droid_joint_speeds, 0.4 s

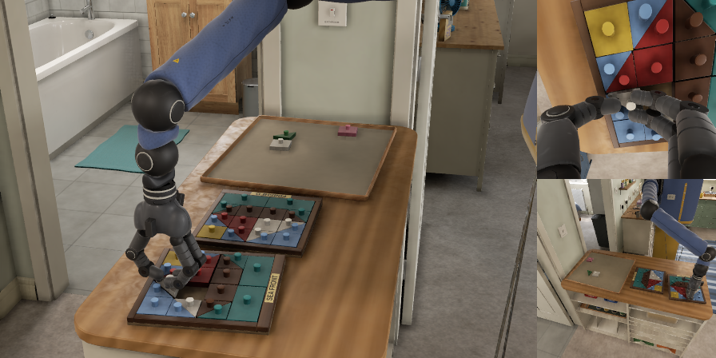R joints 88 1 -114 69 -67 7 -8, 829 120 29, 1 0 -100, -98 22 -1, 12, tips 0 -20 158, 15 15 159, -15 14 160. Torso joints 832. Base. Camera 439 1244 777, 15 -90 -42, -99 -16 -2

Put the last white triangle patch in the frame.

[0.11, 0.18, 0.01, 0.25, -0.02, 0.01, 0.11, 0.82, 0.000, -0.003, 0.000, 0.000, 0.015, 0.003, 0.000, 0.019, 0.000, -0.008, 0.000, 0.000, 0.000]
